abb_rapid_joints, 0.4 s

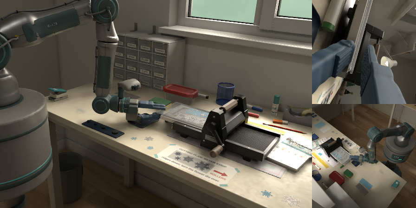R joints 50 68 119 -141 93 -85, 287 -546 71, 2 -100 -4, -1 -4 100, 16. Torso joints 258. Base. Camera -864 -587 558, 93 5 -38, 7 -100 4
MoveAbsJ [49.9,68.0,118.5,-141.2,92.8,-85.2], vmax, fine, tool0;
g_MoveTo 15.8;
Set_torso [258.3];
Set_base [0.0,0.0,0.0];

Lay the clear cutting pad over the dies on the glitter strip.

MoveAbsJ [46.7,68.1,122.3,-137.9,95.5,-82.3], vmax, fine, tool0;
g_MoveTo 16.0;
Set_base [0.2,0.2,0.0];
